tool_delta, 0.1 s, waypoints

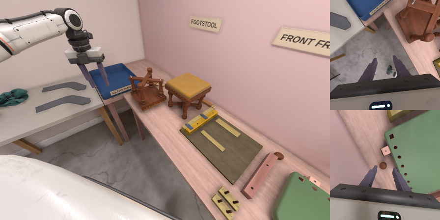R 755 492 -4, 0 100 0, -100 0 -7, 58. L -334 314 491, 0 100 0, 98 0 18, 58. Base. Camera 1313, 0 72 70, 100 0 0

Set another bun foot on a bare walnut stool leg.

R494494544500500500500 L500501500500500501500 B500500500
